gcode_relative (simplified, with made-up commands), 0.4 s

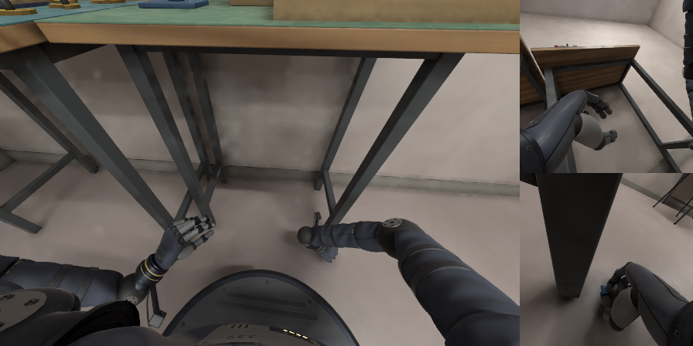R 444 -257 -4, 25 -9 -96, -32 -95 0, 0, tips 18 34 106, 19 55 107, 6 43 68, -10 41 61, -21 40 55. L 316 173 379, 72 -64 -27, -23 16 -96, 30, tips 15 -25 125, 24 -70 125, 6 -69 126, -10 -40 66, -21 -40 59. Base. Camera 129 10 833, 67 8 -74, 12 -99 0

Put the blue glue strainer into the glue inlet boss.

T1 G91 G1 X-2.9 Y1.7 Z-0.1 A0.0 B0.0 C5.9 S0.0
T2 G91 G1 X0.0 Y0.0 Z0.0 A0.0 B0.0 C0.0 S29.4
